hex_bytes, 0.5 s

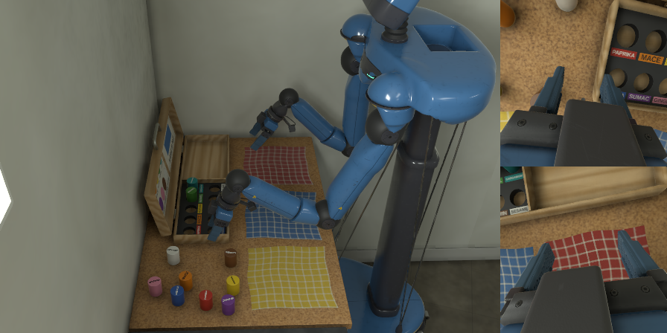R 23 1196 1765, -57 82 -2, -3 0 100, 94. L -116 1239 1294, -38 93 0, -2 0 100, 54. Base. Camera 2154, 0 60 80, 100 -1 0

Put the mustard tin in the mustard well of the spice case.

80080080080080080000067335475D7FA8037FE6C4800800800
